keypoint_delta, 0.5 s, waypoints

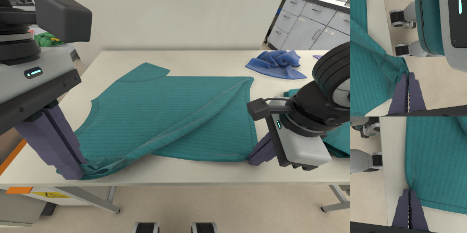R 210 345 153, 0 100 4, 17 -4 98, 3. L -160 218 82, 1 97 -24, 2 -24 -97, 4. Base. Head 0 49. Camera 1179, 0 75 66, 100 0 0

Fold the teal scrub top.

R501500503502500502500500493 L500500500500499496500501505 B500500500
